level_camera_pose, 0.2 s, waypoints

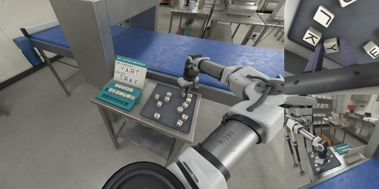R 258 531 528, 0 100 1, -93 1 -36, 35. Base. Head 2 46. Camera 559, 0 72 70, 100 0 0
R564633382500600501407501464035 B500500500 E500500

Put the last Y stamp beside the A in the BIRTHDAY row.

R564633382500600501407501463000
